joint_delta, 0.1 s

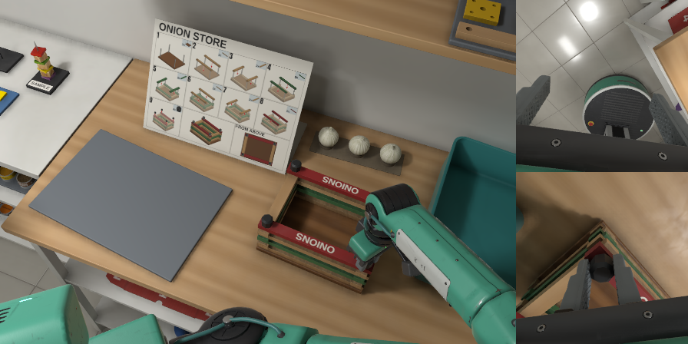R joints 56 136 -74 131 -77 68 166, 192 -585 132, 0 1 -100, -18 98 1, 25. L joints 99 42 -89 88 97 -98 46, 646 251 211, 0 0 -100, 0 -100 0, 110. Torso joints 617. Base. Camera -114 -180 1060, 52 -25 -81, -40 -91 2

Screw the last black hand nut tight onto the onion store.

R502499495503496498478515 B500500500
